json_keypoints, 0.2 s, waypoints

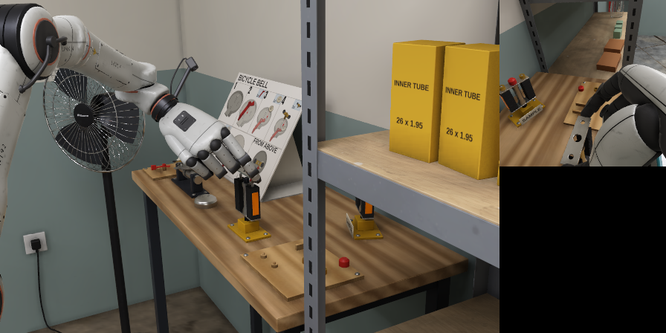R 717 98 146, 57 -26 -78, -41 -91 0, 52, tips 21 17 177, 22 115 178, 9 64 89, -14 60 80, -31 59 72. Camera -137 -647 506, 73 62 -30, 64 -77 -4
{"arm": {"points": [648.7, 129.3, 240.0, 731.6, 130.7, 146.1, 702.0, 65.5, 146.3], "thumb": [21.1, 16.6, 176.8], "index": [21.8, 115.1, 177.9], "middle": [9.4, 64.1, 89.3], "ring": [-14.1, 60.1, 79.7], "little": [-31.2, 59.4, 71.9]}}

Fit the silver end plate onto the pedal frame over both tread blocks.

{"arm": {"points": [649.2, 129.4, 238.5, 728.9, 124.1, 144.6, 705.5, 72.5, 144.7], "thumb": [23.1, 25.6, 176.8], "index": [22.4, 106.6, 177.4], "middle": [9.2, 63.5, 89.6], "ring": [-14.2, 60.8, 79.1], "little": [-30.7, 59.4, 71.8]}}
